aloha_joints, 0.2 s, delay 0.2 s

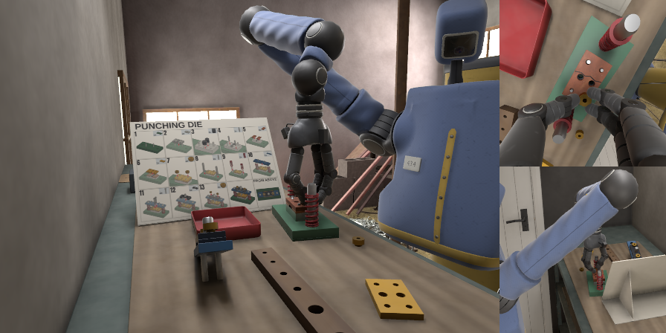R joints 135 22 -110 124 -65 33 4, 557 -1 91, 0 0 -100, -99 -15 0, 9, tips 0 -16 176, 15 16 177, -15 15 177. Torso joints 456. Camera 1019 637 281, -43 -89 -15, -90 44 -3
[2.350, 0.385, -1.913, 2.169, -1.131, 0.574, 0.066, 0.06, 0.000, -0.016, 0.176, 0.015, 0.016, 0.177, -0.015, 0.015, 0.177, 0.456]

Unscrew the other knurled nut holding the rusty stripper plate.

[2.362, 0.389, -1.922, 2.171, -1.116, 0.578, -0.052, 0.11, 0.000, -0.021, 0.176, 0.015, 0.020, 0.178, -0.015, 0.020, 0.178, 0.457]
